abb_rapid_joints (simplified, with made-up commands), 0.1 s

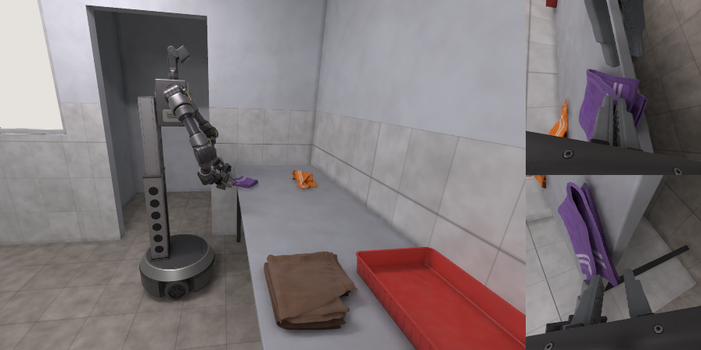R joints 29 35 -112 87 42 -12 -42, 401 -122 28, 65 60 -47, -34 -32 -88, 26. L joints 38 14 -117 79 35 -23 -36, 427 -57 44, 57 -68 -47, -30 36 -88, 4. Torso joints 935. Base. Camera 186 -1798 638, 25 92 -30, 97 -24 4
T_ROB_R: MoveAbsJ [29.2,35.2,-111.9,87.3,41.9,-12.2,-42.4], v10, fine, tool0;
T_ROB_R: g_MoveTo 25.9;
T_ROB_L: MoveAbsJ [38.0,14.4,-117.3,79.2,34.6,-23.2,-36.4], v10, fine, tool0;
T_ROB_L: g_MoveTo 3.5;
Set_torso [935.4];
Set_base [0.0,0.0,0.0];

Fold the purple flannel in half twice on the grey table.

T_ROB_R: MoveAbsJ [31.0,33.8,-111.9,84.5,38.6,-10.0,-40.7], v150, fine, tool0;
T_ROB_L: MoveAbsJ [38.7,14.8,-117.4,80.7,34.5,-24.0,-36.6], v60, fine, tool0;
T_ROB_L: g_MoveTo 5.3;
Set_base [0.1,0.0,0.0];
